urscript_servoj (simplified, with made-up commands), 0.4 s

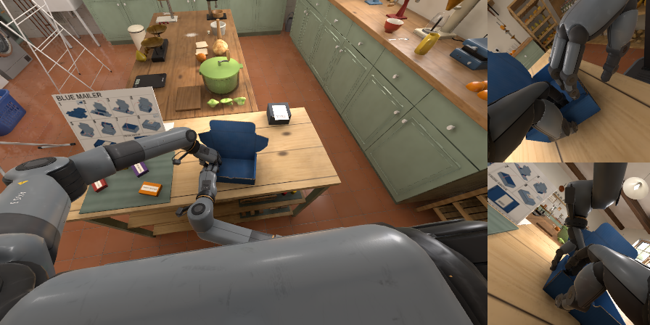R joints 2 -1 -65 77 -67 -71 90, 439 92 847, 47 -12 -87, 87 -8 48, 53, tips 17 13 124, 27 83 125, 6 81 124, -16 81 121. L joints 54 44 -78 82 105 -49 -70, 520 91 813, 1 3 -100, 19 98 3, 12, tips 17 -32 124, 25 -60 125, 6 -62 124, -14 -61 121. Torso joints 754. Head -8 59. Camera 116 -10 1493, 51 -7 -86, -14 -99 0
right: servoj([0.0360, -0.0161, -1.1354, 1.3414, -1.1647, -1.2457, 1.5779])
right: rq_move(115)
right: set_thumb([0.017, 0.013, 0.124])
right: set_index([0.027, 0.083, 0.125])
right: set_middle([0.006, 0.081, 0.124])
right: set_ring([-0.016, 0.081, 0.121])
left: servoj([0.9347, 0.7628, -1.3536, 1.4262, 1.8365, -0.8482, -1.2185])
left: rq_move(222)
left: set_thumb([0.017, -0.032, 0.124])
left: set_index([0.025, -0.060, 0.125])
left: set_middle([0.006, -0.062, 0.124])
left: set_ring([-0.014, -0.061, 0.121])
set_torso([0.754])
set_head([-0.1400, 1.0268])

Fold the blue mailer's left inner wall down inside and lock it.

right: servoj([0.0348, -0.0197, -1.1300, 1.3330, -1.1495, -1.2437, 1.5673])
right: rq_move(154)
right: set_index([0.026, 0.072, 0.124])
right: set_middle([0.006, 0.081, 0.125])
right: set_ring([-0.016, 0.082, 0.121])
left: servoj([0.9329, 0.7612, -1.3496, 1.4171, 1.8406, -0.8532, -1.2270])
left: rq_move(213)
left: set_thumb([0.017, -0.031, 0.123])
left: set_index([0.025, -0.064, 0.125])
left: set_middle([0.006, -0.063, 0.124])
left: set_ring([-0.014, -0.064, 0.121])
